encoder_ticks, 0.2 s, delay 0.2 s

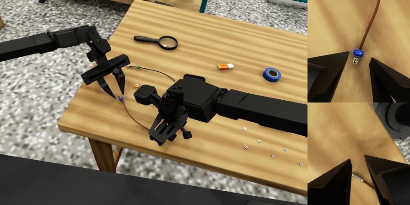R joints 52 9 113 -4 58 -7, 293 -192 26, 5 -3 -100, -88 48 -6, 16. L joints 44 52 45 30 78 78, 416 -11 23, -27 -42 -87, -65 74 -15, 26. Camera -13 -142 565, 61 1 -79, 13 -99 8
2639,2150,3330,2004,2709,1964,16,2548,2640,2562,2387,2938,2935,26

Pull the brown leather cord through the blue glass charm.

2628,2028,3359,2005,2794,1951,16,2534,2497,2710,2392,2932,2917,25
